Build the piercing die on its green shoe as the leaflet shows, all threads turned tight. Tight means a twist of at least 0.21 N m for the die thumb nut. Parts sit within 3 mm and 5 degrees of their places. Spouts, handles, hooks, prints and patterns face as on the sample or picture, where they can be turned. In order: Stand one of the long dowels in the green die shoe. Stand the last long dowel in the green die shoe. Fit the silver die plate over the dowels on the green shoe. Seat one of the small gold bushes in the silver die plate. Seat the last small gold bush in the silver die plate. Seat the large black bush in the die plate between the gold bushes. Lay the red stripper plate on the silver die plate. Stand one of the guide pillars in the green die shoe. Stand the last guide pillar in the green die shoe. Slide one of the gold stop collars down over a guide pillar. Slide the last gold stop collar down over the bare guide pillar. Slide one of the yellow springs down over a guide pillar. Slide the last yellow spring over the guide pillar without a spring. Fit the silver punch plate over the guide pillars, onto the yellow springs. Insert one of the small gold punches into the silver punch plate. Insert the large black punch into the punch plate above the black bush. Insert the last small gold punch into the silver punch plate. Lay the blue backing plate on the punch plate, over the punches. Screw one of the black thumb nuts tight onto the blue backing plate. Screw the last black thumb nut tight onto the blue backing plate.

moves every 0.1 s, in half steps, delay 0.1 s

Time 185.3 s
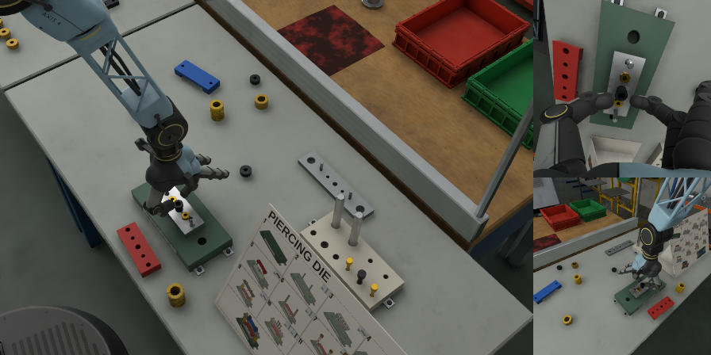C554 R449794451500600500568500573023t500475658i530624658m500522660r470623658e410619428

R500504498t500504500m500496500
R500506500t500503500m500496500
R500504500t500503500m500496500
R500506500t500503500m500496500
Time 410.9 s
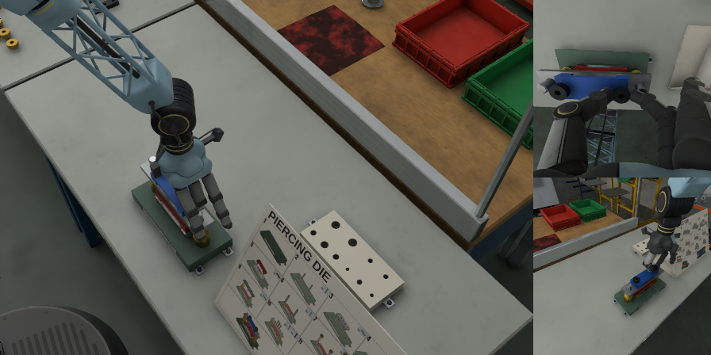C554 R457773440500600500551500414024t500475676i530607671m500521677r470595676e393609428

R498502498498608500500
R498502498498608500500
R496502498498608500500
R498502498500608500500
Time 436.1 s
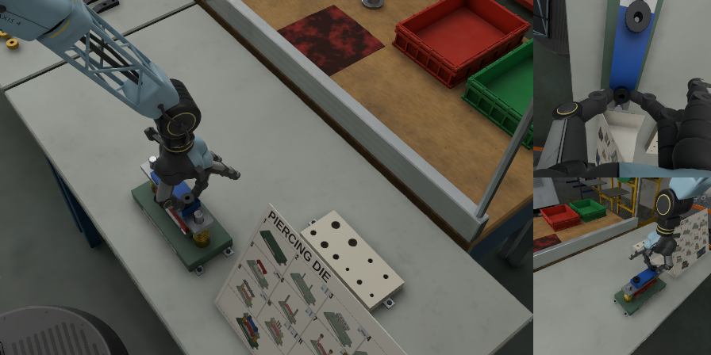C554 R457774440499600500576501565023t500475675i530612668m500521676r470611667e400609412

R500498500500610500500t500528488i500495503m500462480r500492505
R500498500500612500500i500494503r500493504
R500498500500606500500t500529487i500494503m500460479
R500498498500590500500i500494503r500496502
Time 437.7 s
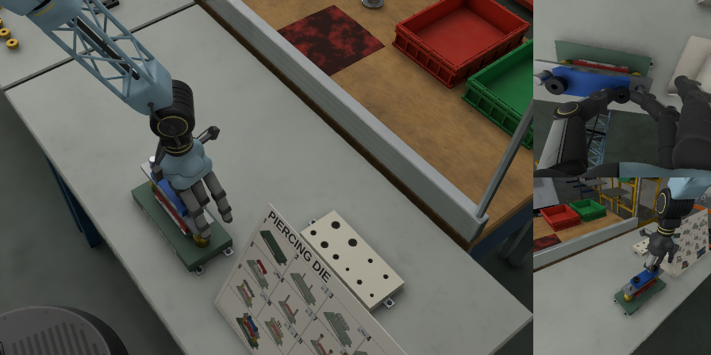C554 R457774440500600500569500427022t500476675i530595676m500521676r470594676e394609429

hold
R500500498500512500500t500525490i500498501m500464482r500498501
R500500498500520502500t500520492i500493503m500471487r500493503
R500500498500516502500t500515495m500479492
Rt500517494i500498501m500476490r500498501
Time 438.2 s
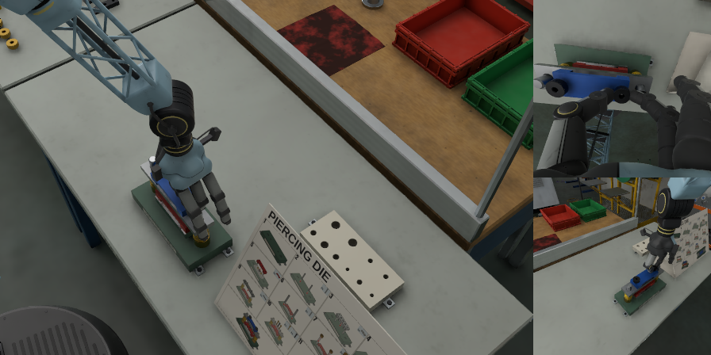C554 R457774440500600500564500423023t500476675i530592677m500521677r470592677e393609430

Rt500520493i500502499m500471488r500503499
R500500498500502500500t500523491i500504498m500467485r500504498
Rt500526489i500504498m500464482r500504498
Rt500529487m500460479
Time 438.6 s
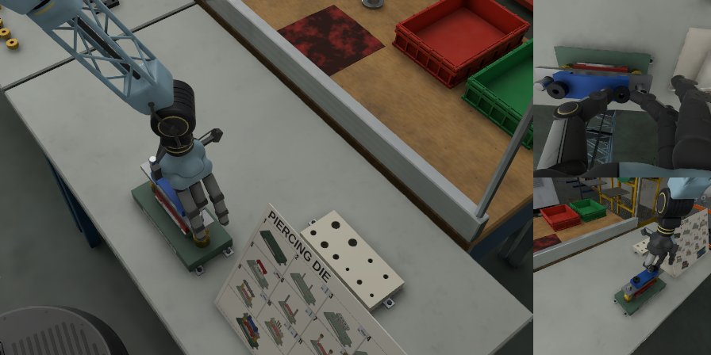C554 R457774440499600500562501421023t500475675i530591678m500521677r470591678e394609430

hold
R500500498500504500500
R500500498500508500500
R500500500500508500500
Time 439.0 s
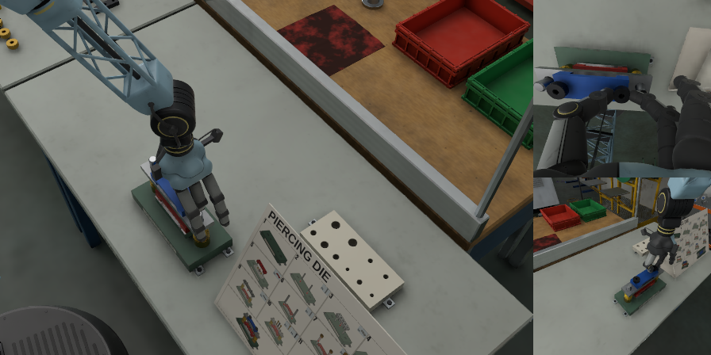C554 R457774440499600500561501421022t500475675i530593677m500521677r470593677e394609430

R500500500500506500500
hold
hold
R502500498500500500500t500515495m500479492
R502498498500496500500t500499500m500499500
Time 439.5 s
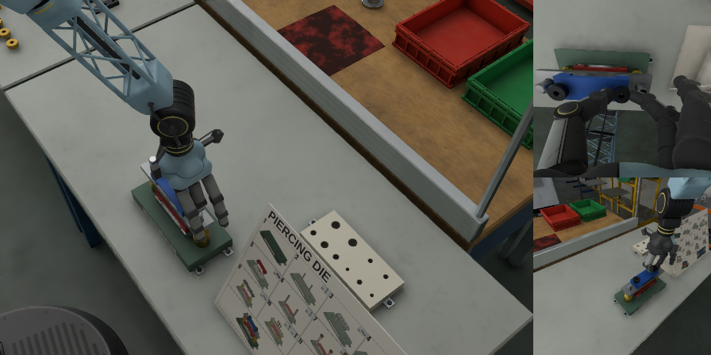C554 R457774440499600500559501420022t500475675i530593677m500521677r470593677e393609430

R500498498500496500500m500501500
R500498500500496500500t500501500m500499500
R500494500t500501500m500499500
R502486500m500499499
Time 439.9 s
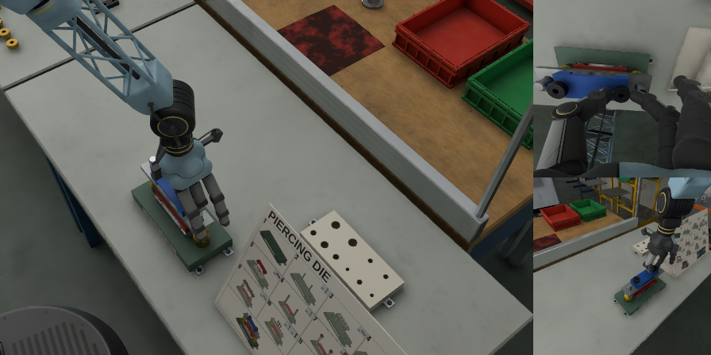C554 R457773440500600500562500422027t500473676i530593677m500522677r470593677e393609430

R500466500t500497499m500503499
R500442500t500493499i500513494m500509500r500513494
R500412500t500489500i500517491m500513501r500517491
R500396500t500488500i500517490m500514501r500517490
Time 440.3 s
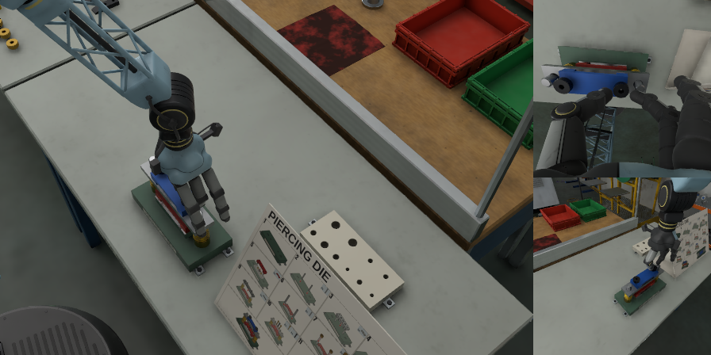C554 R457767440500600500562500422032t500470675i530596676m500525677r470596675e389606428

R500396500t500488501i500516489m500513501r500516489
R500414500t500488500i500514490m500511500r500514490
R500452500t500492500i500511492r500511492
R502488500i500506495m500504500r500506495
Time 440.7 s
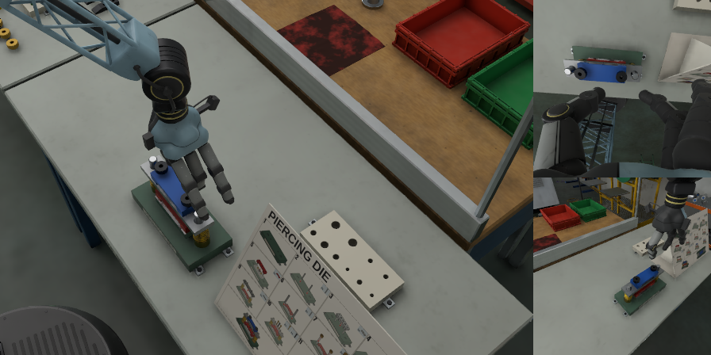C554 R457748440500600501562500422061t500457676i530618662m500541678r470618662e375600422

R500510500
R500510500i500501499r500501499
Ri500501499r500501499
R500502500
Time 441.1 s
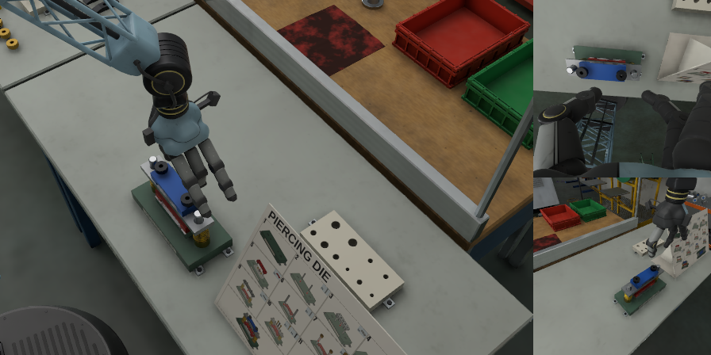C554 R457747440499600500562501422069t500453676i530624658m500545678r470624658e375599421

hold
hold
hold
hold
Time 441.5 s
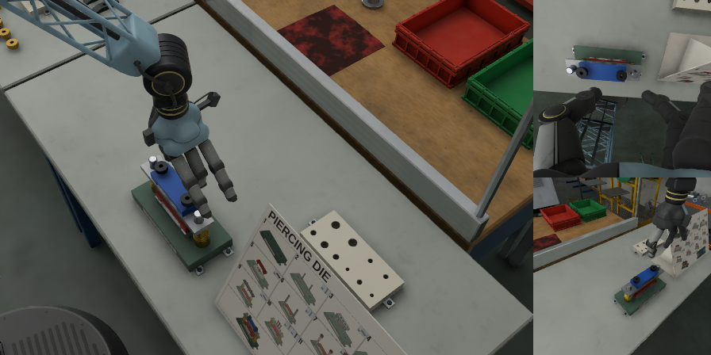C554 R457747440499600500562501422069t500453676i530624657m500545678r470624657e375600422

hold
hold
hold
hold
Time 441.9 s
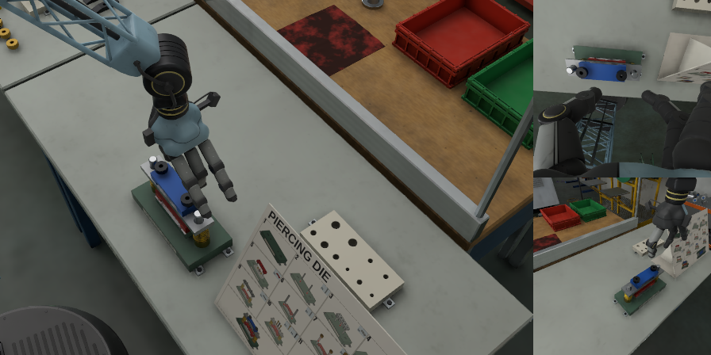C554 R457747440499600500562501422069t500453676i530624657m500545678r470624657e375600422

hold
hold
hold
hold
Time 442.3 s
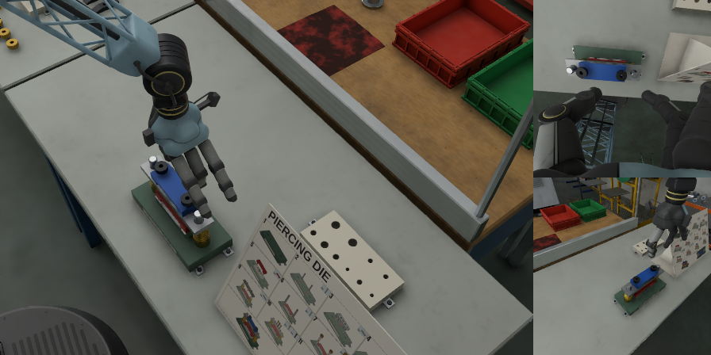C554 R457747440499600500562501422069t500453676i530624657m500545678r470624657e375600422

done
